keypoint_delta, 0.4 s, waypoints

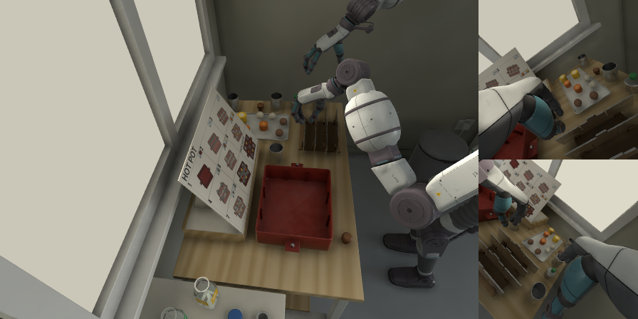R 300 715 1130, 0 100 0, -100 0 -10, 119, tips 21 -14 152, 30 130 154, 6 130 155. L 191 771 885, -6 100 1, 98 6 -19, 12, tips 21 -42 153, 30 -74 155, 6 -74 154. Base. Camera 928, -6 74 67, 100 9 0

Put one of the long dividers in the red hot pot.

R500500500t500500500i500500500m500500500 L513537563498500502498499502t500500500i500499500m500500501 B500500500
